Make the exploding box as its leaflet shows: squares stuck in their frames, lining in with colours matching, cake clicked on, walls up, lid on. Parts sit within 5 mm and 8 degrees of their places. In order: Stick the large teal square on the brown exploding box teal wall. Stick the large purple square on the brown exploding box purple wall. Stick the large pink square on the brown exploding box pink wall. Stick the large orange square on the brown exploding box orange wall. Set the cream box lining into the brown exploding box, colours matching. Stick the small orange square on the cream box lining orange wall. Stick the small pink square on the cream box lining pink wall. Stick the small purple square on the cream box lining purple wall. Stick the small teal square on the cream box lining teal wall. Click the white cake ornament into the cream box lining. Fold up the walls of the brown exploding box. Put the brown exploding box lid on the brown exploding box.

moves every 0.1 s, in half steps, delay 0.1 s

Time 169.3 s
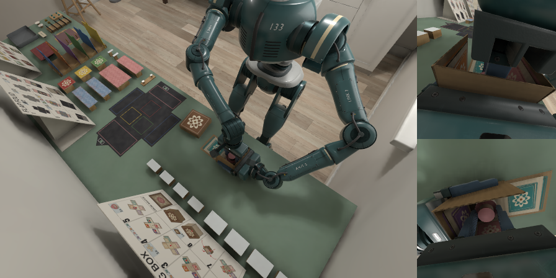C560 R506702339500600500424500565042e478631407 L502700345427521565566500575100e604652331

R500474500
R500450500
R497428501
R491414508500504500500
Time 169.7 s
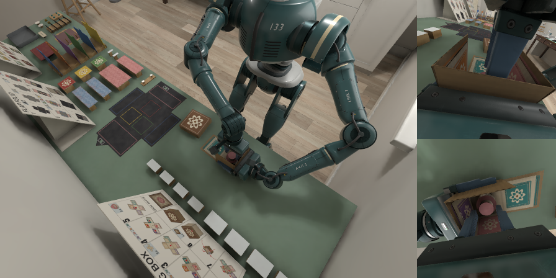C560 R506694339500600500424500565042e477628407 L502700345427521565566500575100e604652331

R486416517500510500508e472444514
R471448531500520500500e457454524
R461486544502532501515e446476531
R454504550502538501500
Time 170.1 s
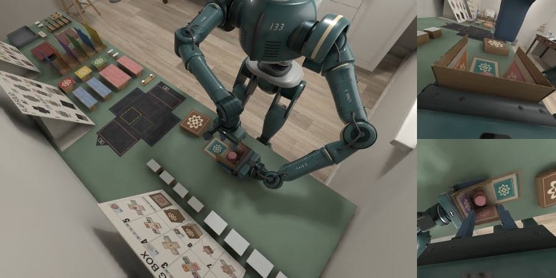C560 R502680344500600500432500573054e470617410 L502700345427521565566500575100e604652331

R457506549500538500507
R457508549501538498500
R457508547503538499506
R457508547503536499500
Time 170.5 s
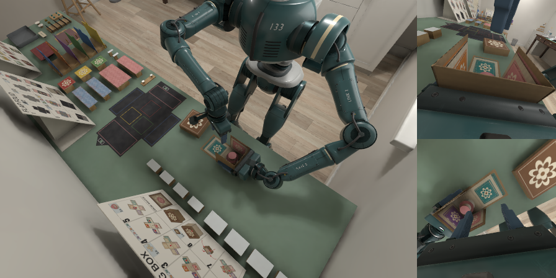C560 R492681355500600500456500590068e458615419 L502700345427521565566500575100e604652331

R457506549500536500507
R454506550500538500500
R457506547502538501506
R457508547502538501500
